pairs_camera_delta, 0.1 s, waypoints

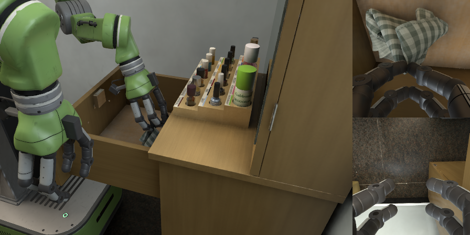R -186 103 465, -1 82 57, 30 -54 78, 37, tips 19 -27 147, 18 27 147, -18 26 147, -18 -27 146. L -50 16 744, 36 87 35, 32 -46 83, 0, tips 17 1 146, 18 -12 147, -18 -7 146, -18 2 147. Base. Camera 564, 1 -82 -57

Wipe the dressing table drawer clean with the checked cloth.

R: position x=+1 y=+0 z=-1 rotation rx=+0.0 ry=-0.8 rz=-0.5 grip=+1 thumb thumb_x=+0 thumb_y=+0 thumb_z=+0 index index_x=+0 index_y=+0 index_z=+0 middle middle_x=+0 middle_y=+0 middle_z=+0 ring ring_x=+0 ring_y=+0 ring_z=+0 | L: position x=+22 y=+8 z=+8 rotation rx=-1.7 ry=+3.4 rz=-5.3 thumb thumb_x=+1 thumb_y=-32 thumb_z=-24 index index_x=+0 index_y=+47 index_z=-35 middle middle_x=+0 middle_y=+43 middle_z=-34 ring ring_x=+0 ring_y=-44 ring_z=-38 | base forward=+0 left=+0 turn_left=+0.0
